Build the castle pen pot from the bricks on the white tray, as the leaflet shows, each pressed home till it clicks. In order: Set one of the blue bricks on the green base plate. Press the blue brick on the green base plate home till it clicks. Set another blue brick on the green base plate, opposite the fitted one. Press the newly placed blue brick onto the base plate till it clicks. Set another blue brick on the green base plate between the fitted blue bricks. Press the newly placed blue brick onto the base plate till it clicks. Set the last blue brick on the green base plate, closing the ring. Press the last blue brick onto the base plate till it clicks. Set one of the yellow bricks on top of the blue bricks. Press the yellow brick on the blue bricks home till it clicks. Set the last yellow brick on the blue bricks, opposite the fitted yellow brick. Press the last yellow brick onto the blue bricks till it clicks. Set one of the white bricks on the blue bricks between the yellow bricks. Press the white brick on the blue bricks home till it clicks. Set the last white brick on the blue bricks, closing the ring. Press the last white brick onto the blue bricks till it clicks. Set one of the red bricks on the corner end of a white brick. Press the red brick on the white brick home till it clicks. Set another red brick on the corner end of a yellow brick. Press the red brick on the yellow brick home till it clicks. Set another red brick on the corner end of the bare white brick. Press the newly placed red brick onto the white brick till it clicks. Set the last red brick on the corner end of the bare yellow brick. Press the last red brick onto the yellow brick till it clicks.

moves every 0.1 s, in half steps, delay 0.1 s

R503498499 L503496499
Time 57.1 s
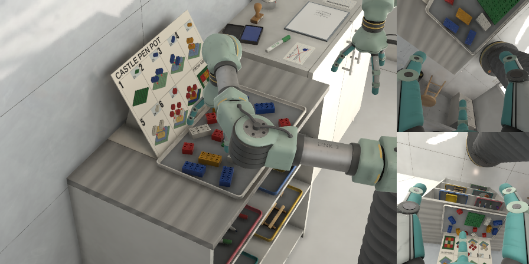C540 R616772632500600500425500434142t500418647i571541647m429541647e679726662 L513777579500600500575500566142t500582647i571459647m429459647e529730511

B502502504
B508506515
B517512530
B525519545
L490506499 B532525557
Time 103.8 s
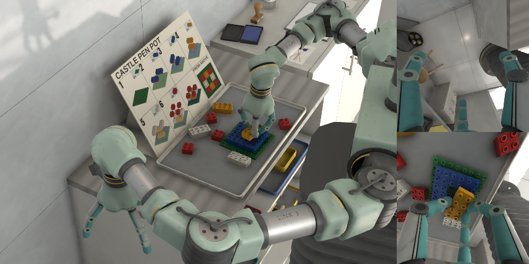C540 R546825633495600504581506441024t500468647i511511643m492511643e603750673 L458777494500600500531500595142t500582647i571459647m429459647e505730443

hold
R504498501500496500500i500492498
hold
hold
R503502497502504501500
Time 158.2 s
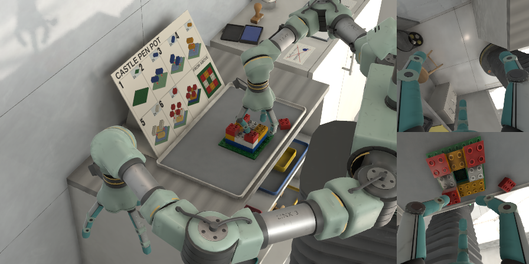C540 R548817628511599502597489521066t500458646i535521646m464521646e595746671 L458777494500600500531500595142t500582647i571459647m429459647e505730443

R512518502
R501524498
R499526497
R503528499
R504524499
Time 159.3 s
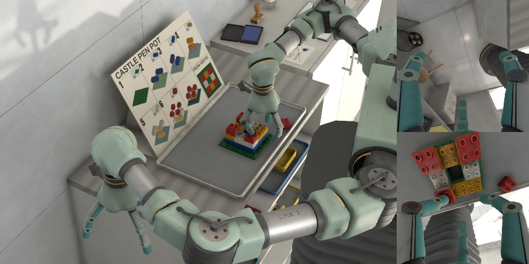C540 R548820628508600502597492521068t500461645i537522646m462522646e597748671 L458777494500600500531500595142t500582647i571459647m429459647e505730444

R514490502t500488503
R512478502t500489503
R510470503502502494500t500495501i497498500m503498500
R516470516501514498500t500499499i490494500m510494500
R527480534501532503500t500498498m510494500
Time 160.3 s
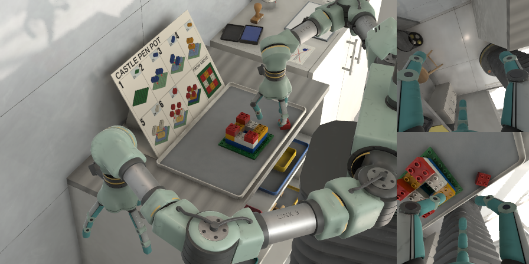C540 R562820646504600499594496467057t500455646i528516646m473516646e622746675 L458777495500600500531500595142t500582647i571459647m429459647e505730443

R542552564504558508500t500512500
R526540536503534505500t500502500m502499500
Rt500504499i491495498m508495498
R504504501t500504500i499500500m500500501
Rt500505499i496498499m503498499
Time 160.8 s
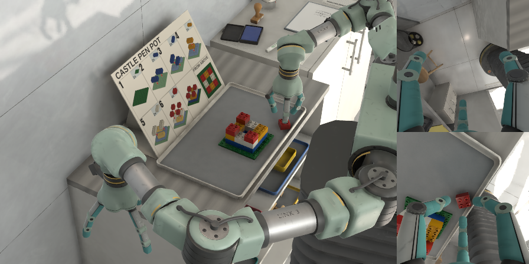C540 R567827655500600500582500443042t500466646i523513646m477513646e631747675 L458777495500600500531500595142t500582647i571459647m429459647e505730443

Rt500502500i504502501m497502501
Rt500501500
hold
R499496497
hold
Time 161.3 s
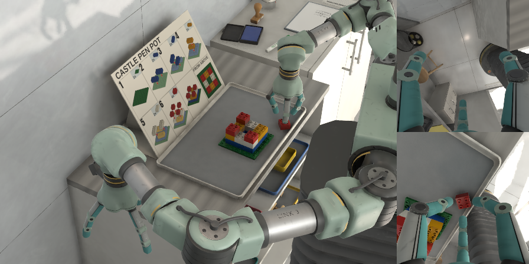C540 R567827655500600500582500443043t500470646i526515647m475515647e631747675 L458777495500600500531500595142t500582647i571459647m429459647e505730443

R499498496
hold
hold
hold
R501516498
R501532498
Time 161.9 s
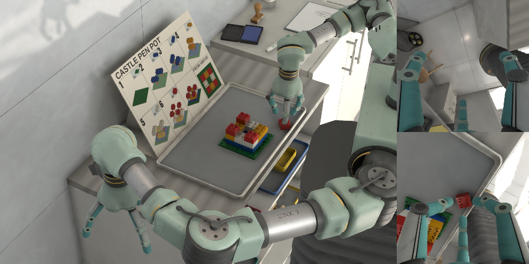C540 R567827654500600500582500443044t500470646i526515647m475515647e631747675 L458777495500600500531500595142t500582647i571459647m429459647e505730443

R503542499
R503534499t500503500i496498500m504498500
R503520499t500504500i495497500
Rt500504500m504497500
Rt500504500i495497500m504497500
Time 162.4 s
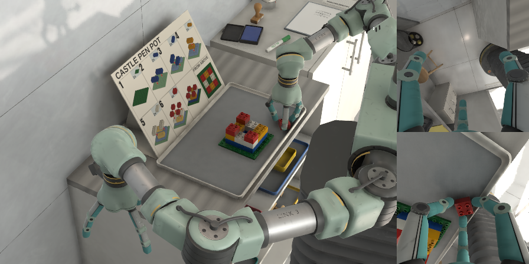C540 R567835654500600500582500443037t500473646i523513647m478513647e629749675 L458777495500600500531500595142t500582647i571459647m429459647e505730443

Rt500501500i498499499m501499499
Rt500505498i493496497m507496497
Rt500509496i487493494m512493494
Rt500512495i485491492m515492493
R500496500i485491493
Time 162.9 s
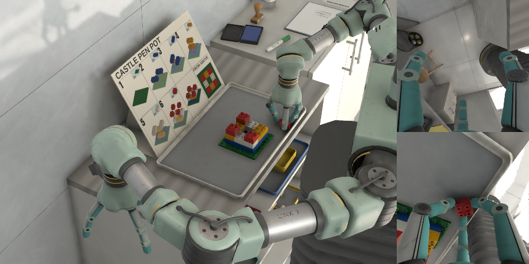C540 R567835654500600500582500443033t500475646i520512646m480512646e629749675 L458777495500600500531500595142t500582647i571459647m429459647e505730443

R500482500i486491493
R499466497500504500500
R489446488500514500500
R476434477500530500500
R455430464502550501500
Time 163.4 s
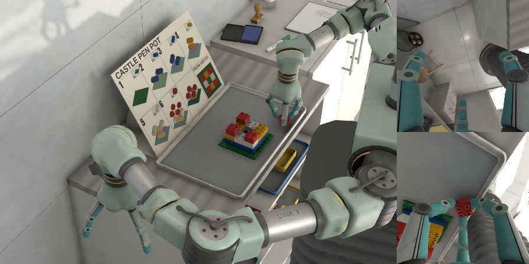C540 R564826652500600500576500435032t500475646i520512646m480512646e629748675 L458777495500600500531500595142t500582647i571459647m429459647e505730443

R439434453502568501500e430494503
R427456445502578501500e408508498
R428478443501578503500e407512495
R438498451499568502500e417524490
R453506462499552502500e436524490
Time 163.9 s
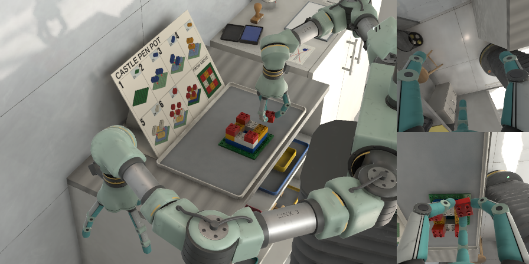C540 R551820643499600501536501407032t500475646i520512646m480512646e613749675 L458778495500600500531500595142t500582647i571459647m429459647e505730443

R474504477500532500500e458514493
hold
hold
hold
R503502499499498502500
R503508497
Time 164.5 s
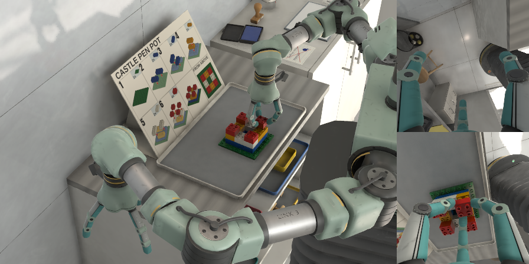C540 R547820640499600501522501402032t500475646i520512646m480512646e608751674 L458777494500600500531500595142t500582647i571459647m429459647e505730443

R503510497i487490494m513492494
R503508499499500502500
R503508499
R503508499
R503508499
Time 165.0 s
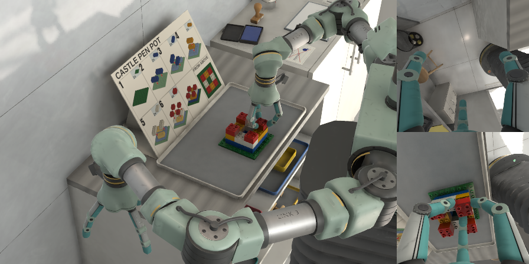C540 R547823640498600501523501403033t500475646i521512646m480512646e609752674 L458777494500600500531500595142t500582647i571459647m429459647e505730443

R501506498
R501506498
hold
hold
R503498499t500506498i493495497m506496498
